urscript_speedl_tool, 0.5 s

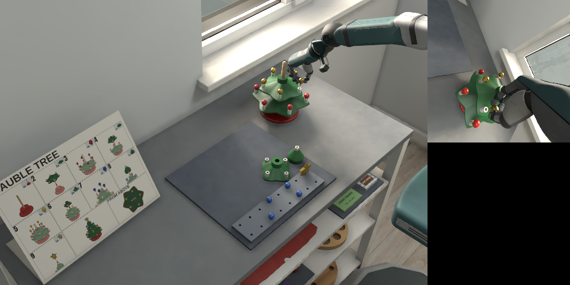R 296 1023 1403, 20 97 17, -90 11 43, 9, tips 15 34 124, 24 57 125, 5 58 125. Camera 1195, 0 68 73, 100 0 0

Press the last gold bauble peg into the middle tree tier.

speedl(in_tool([-0.002, 0.002, 0.004, 0.00, 0.00, 0.00]), a=5)
rq_move(255)
set_thumb([-0.003, -0.012, 0.006])
set_index([0.000, 0.005, 0.003])
set_middle([0.002, 0.007, 0.004])
